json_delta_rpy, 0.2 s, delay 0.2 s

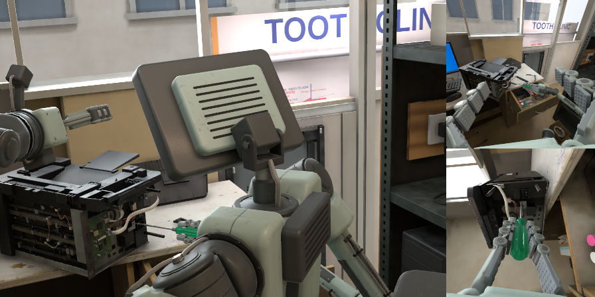R 442 -393 827, 100 6 3, 1 28 -96, 20. L 368 68 1216, 28 -95 -13, -92 -30 26, 116. Camera -230 761 1399, 42 -87 -26, -91 -42 -6

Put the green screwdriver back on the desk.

{"right": {"position": {"x": 0.4, "y": 0.6, "z": 1.6}, "rotation": {"roll": -23.6, "pitch": 1.0, "yaw": -0.2}, "grip": 0.00}}
